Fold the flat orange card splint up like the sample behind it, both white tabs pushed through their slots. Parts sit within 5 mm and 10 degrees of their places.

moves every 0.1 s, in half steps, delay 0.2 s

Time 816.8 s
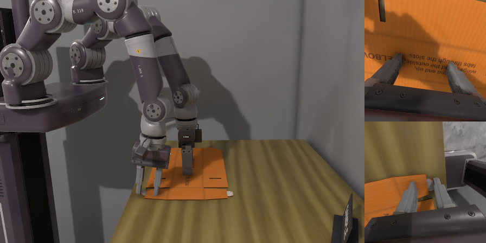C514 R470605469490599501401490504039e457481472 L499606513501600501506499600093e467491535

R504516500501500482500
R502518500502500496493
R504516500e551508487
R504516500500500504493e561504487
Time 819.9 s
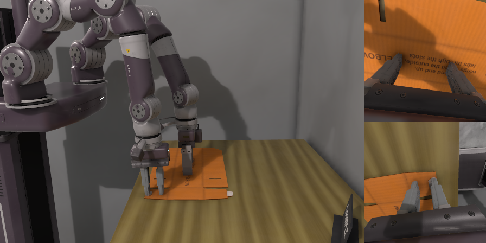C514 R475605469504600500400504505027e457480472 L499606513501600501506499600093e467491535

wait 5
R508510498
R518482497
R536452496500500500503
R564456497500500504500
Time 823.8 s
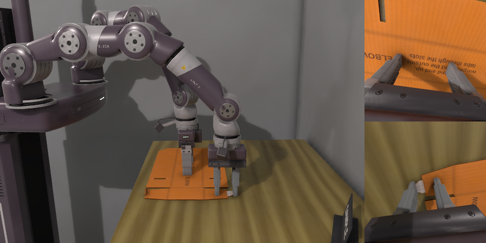C514 R523606466503600500400503505036e471502474 L499606513501600501506499600093e467491535

R494520500501500482500
R494520500501500482500
R494520500499500488500
R498516500500500506504
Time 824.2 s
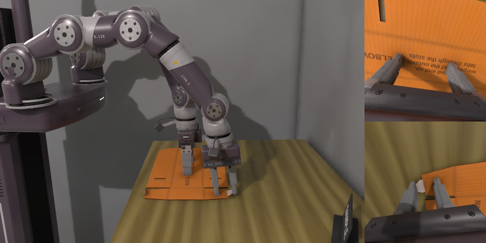C514 R523605466515599500401515505035e468496473 L499606513501600501506499600093e467491535

R502514500501500524510
R504516500502500532506
R500518500502500532500
R498522500503500518500
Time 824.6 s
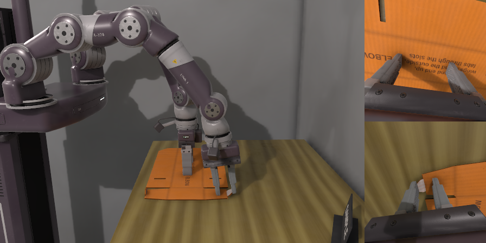C514 R523605466506600499400506505031e471502474 L499606513500600501506499600093e467491535

R494526500500500504496
R488526501500500500493
R494526500500500500494
hold
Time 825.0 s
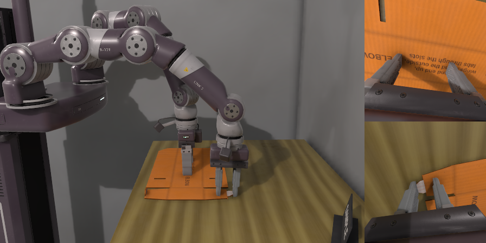C514 R523606466495600500400495505032e472507474 L499606513501600501506499600093e467491535

hold
hold
R494526500500500500504
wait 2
R492522500499500490500
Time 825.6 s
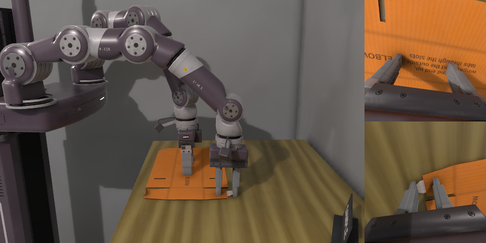C514 R523606466495600500400495505032e472507474 L499606513501600501506499600093e467491535

R492520500499500478500
R490518501499500476500
R490516501499500478500
R488516501501500482500
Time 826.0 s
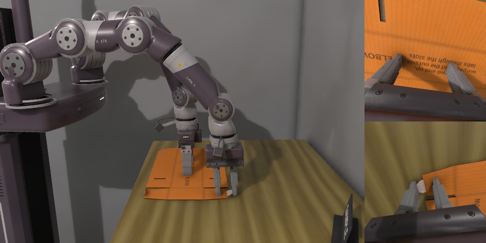C514 R523605466509600499401509505031e470499474 L499606513501600501506499600093e467491535

R486514501499500486500
R486512501500500494500
R486510501
R484506501503500512500
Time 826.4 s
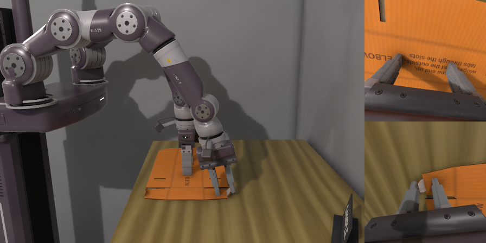C514 R522604466523597499403523505029e467494474 L499606513500600501506499600093e467491535

R482502501501500518500
R480502501501500524500
R480504501501500526500
R484508501501500524500
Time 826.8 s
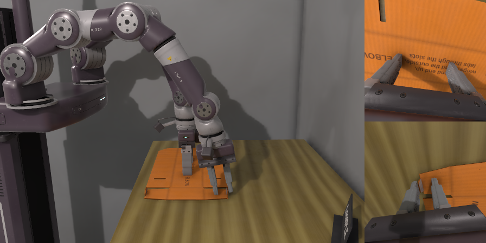C514 R520604466513599499401513505027e468494474 L499606513500600501506499600093e467491535

R488512501501500522500
R490518501501500518500
R494522500501500512500
R494520500
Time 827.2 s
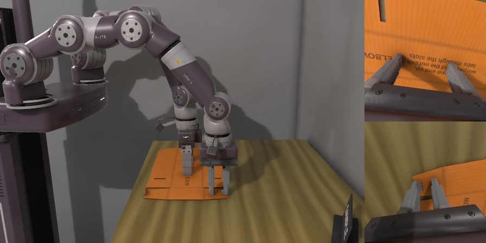C514 R518605467497600500400497505026e470500474 L499606513500600501506499600093e467491535

hold
hold
R494522500
hold
hold
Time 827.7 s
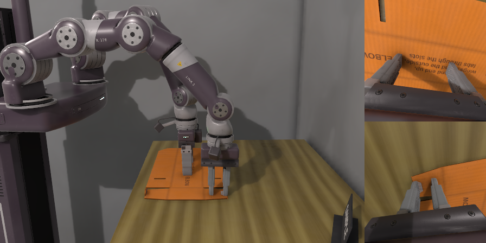C514 R518605467496600500400497505026e470501474 L499606513501600501506499600093e467491535

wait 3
R494518502500500506513
R493488512502500504500
R496458530502500502540
R501462558500500498540
R498482580500500494517
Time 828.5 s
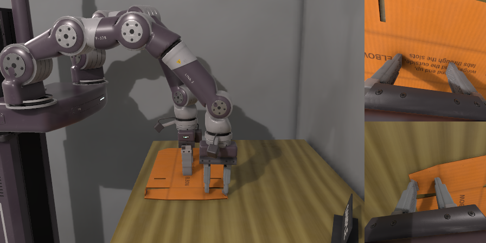C514 R517601470495600501400495505067e469497476 L499606513500600501506499600093e467491535

R497498556
hold
hold
hold
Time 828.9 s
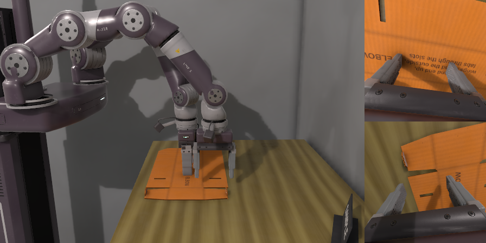C514 R516599481498600500400498505084e469493482 L499606513500600501506499600093e467491535

hold
hold
R500520500
R500538500
